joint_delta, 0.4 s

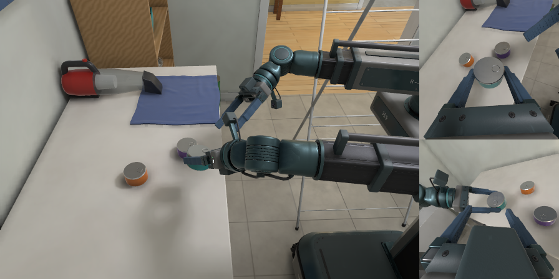R joints 13 19 19 65 -62 -42, 630 -112 192, 64 67 -38, 44 -73 -53, 80. L joints -10 60 77 37 -52 112, 706 -58 133, 52 -58 -63, -83 -51 -23, 65. Torso joints 614. Camera 685 460 696, -1 -72 -70, -100 3 -2

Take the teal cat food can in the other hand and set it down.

R489508508450507535500 L491500500465501369490
